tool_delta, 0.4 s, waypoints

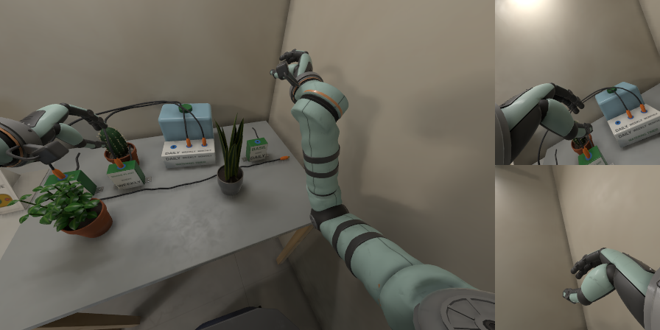R 88 125 466, -57 26 78, 63 -48 62, 28, tips 12 19 104, 20 60 105, 5 60 105. L -292 224 280, 18 82 55, 34 47 -82, 28, tips 13 -19 105, 20 -60 106, 6 -60 105. Base. Head -16 34. Camera 517, 5 72 69, 100 -7 0

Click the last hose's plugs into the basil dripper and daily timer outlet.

R495504500500500501500t500500500 L505499503500499501500t500500500i500500500m500500500 B500500500
